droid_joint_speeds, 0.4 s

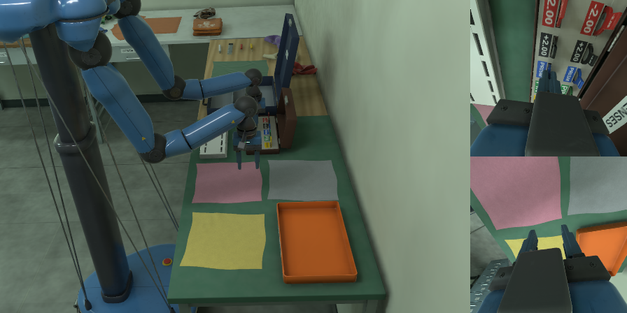R joints -18 13 98 0 -111 -72, 489 -79 142, 0 0 -100, 100 1 0, 50. L joints 15 15 80 0 -95 75, 516 330 57, 0 0 -100, 100 0 0, 4. Torso joints 805. Base. Camera 505 -1400 1070, -4 83 -56, 100 1 -5

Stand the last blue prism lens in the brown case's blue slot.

[0.00, 0.00, 0.00, 0.00, 0.00, 0.00, 0.47, 0.00, 0.01, -0.04, 0.00, 0.04, 0.00, 0.95, 0.000, 0.000, 0.000, 0.000]
